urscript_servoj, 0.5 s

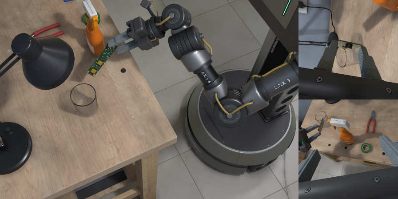R joints 7 123 24 134 -43 11 -39, 458 -339 387, 71 28 -64, 37 -93 -1, 110. L joints 50 -2 -53 105 -23 -89 -21, 602 -91 164, 83 -26 -49, -48 9 -87, 39. Torso joints 728. Camera 818 588 1154, -20 -42 -88, -90 44 0
servoj([0.1213, 2.1468, 0.4123, 2.3321, -0.7449, 0.1870, -0.6878]) # right
rq_move(0) # right
servoj([0.8805, -0.0402, -0.9272, 1.8272, -0.3975, -1.5506, -0.3612]) # left
rq_move(164) # left
set_torso([0.728])

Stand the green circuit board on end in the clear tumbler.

servoj([0.1220, 2.1460, 0.4117, 2.3323, -0.7454, 0.1871, -0.6884]) # right
servoj([0.9244, -0.1298, -0.8056, 1.6977, -0.0838, -1.5628, 0.0112]) # left
rq_move(181) # left
